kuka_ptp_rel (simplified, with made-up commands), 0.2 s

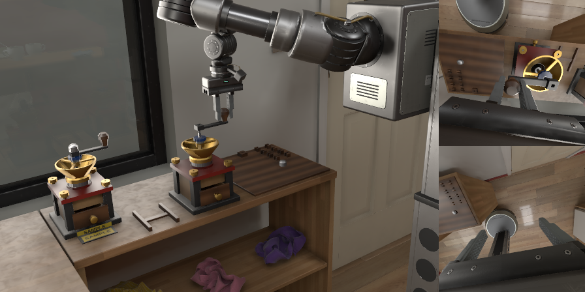R joints 130 40 -115 119 -77 27 166, 454 -282 368, 0 0 -100, 0 -100 0, 110. L joints 120 53 -123 124 -73 10 151, 430 363 252, 0 0 -100, 11 99 0, 28. Torso joints 802. Base. Camera -781 1090 674, 81 -47 -35, -52 -85 -5

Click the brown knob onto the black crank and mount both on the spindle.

R: PTP_REL {A1 0.05, A2 -0.04, A3 0.07, A4 0.14, A5 0.00, A6 0.03, A7 0.18}
L: PTP_REL {A1 -1.08, A2 0.00, A3 -0.19, A4 0.07, A5 0.44, A6 -1.25, A7 0.31}
L: GRIP(0.2)
